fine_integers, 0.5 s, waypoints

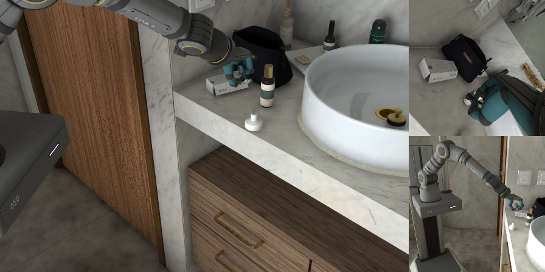R 530 361 877, 17 12 -98, 53 82 19, 0, tips 14 31 90, 16 45 92, 6 37 55. Camera 645 -582 1411, -17 79 -58, 98 19 -3
52980,36118,87662,8616,28779,2426,0,1448,3109,9006,1564,4472,9226,555,3683,5486

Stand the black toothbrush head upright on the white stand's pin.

55126,33532,88948,5265,25541,1564,51,1550,3499,8810,1667,4063,9010,551,3737,5465
